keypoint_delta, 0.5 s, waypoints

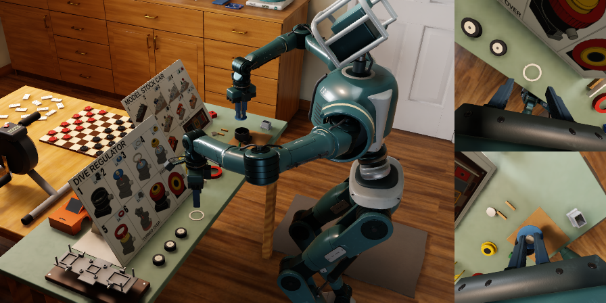R 62 992 1810, 0 100 1, 84 0 54, 15. L -88 1005 1290, 1 100 0, 1 0 100, 62. Base. Camera 1090, 0 54 84, 100 -1 0

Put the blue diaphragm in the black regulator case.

R492503477503499502495499494 L500500500 B500500500
